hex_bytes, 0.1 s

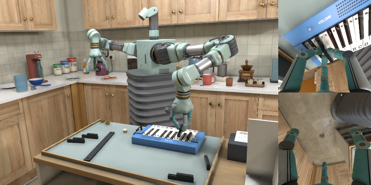R -317 227 1728, 0 100 0, 32 0 -95, 142, tips 0 -82 147, 71 41 147, -71 41 147. L 179 417 1027, 1 99 13, -92 -5 40, 13, tips 0 16 146, 12 -7 145, -12 -7 145. Base. Camera 505, -1 23 97, 100 4 0

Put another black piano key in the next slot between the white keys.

7FB8028018008008000008008008008008008008008008008037FB805800800800FFF800800800800800800800800800800800800
